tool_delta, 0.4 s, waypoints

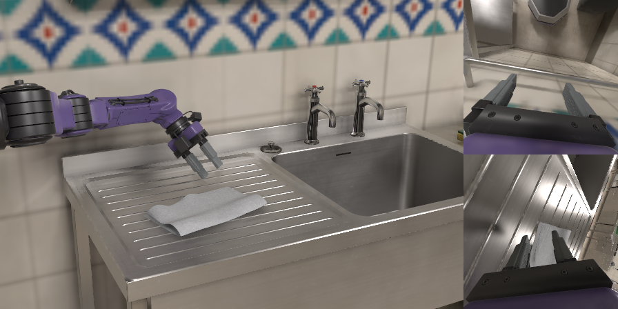R -57 625 1603, 61 76 -22, 71 -65 -25, 44. L -789 332 1420, 0 100 0, -90 0 -43, 94. Camera 683, 0 34 94, 100 0 0

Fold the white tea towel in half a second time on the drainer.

R495515439538500500537 L501500500
